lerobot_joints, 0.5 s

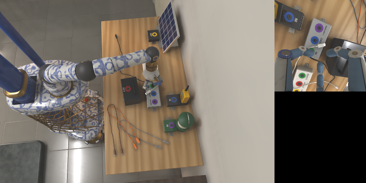R joints 29 52 52 70 129 -82 31, 620 -78 931, -2 -23 -97, -99 15 -1, 35, tips 0 -26 132, 22 13 133, -22 13 132. Torso joints 475. Base. Camera 519 -564 2034, 2 38 -93, 100 -10 -2
{"j1.pos": 29.1, "j2.pos": 51.7, "j3.pos": 51.6, "j4.pos": 69.7, "j5.pos": 128.8, "j6.pos": -82.1, "j7.pos": 31.2, "grip.pos": 25, "thumb_x.pos": 0.0, "thumb_y.pos": -25.8, "thumb_z.pos": 132.4, "index_x.pos": 22.1, "index_y.pos": 12.9, "index_z.pos": 132.8, "middle_x.pos": -22.4, "middle_y.pos": 12.7, "middle_z.pos": 132.4, "t1.pos": 475.4, "forward.pos": 0.0, "left.pos": 0.0, "turn_left.pos": 0.0}

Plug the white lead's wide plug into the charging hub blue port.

{"j1.pos": 24.6, "j2.pos": 58.8, "j3.pos": 49.0, "j4.pos": 63.4, "j5.pos": 126.6, "j6.pos": -87.4, "j7.pos": 23.3, "grip.pos": 25, "thumb_x.pos": 0.0, "thumb_y.pos": -25.9, "thumb_z.pos": 132.4, "index_x.pos": 21.5, "index_y.pos": 12.4, "index_z.pos": 132.8, "middle_x.pos": -22.5, "middle_y.pos": 12.7, "middle_z.pos": 132.3, "t1.pos": 475.5, "forward.pos": 0.0, "left.pos": 0.0, "turn_left.pos": 0.0}
